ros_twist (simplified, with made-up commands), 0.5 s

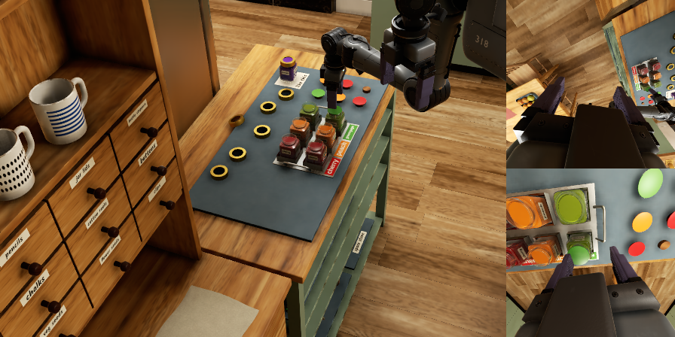R 72 -619 125, 0 0 -100, -76 -65 0, 70. L 316 -54 583, 0 0 -100, 0 -100 0, 94. Base. Camera 1048 713 1333, -33 -66 -67, -86 51 -8

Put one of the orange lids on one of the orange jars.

right_twist: {linear: {x: -0.152, y: -0.177, z: -0.062}, angular: {x: 0.00, y: 0.00, z: 0.00}}
right_gripper: {position: 0.070}
left_twist: {linear: {x: 0.000, y: 0.000, z: 0.000}, angular: {x: 0.00, y: 0.00, z: 0.00}}
left_gripper: {position: 0.094}
cmd_vel: {linear: {x: 0.000, y: 0.000}, angular: {z: 0.000}}
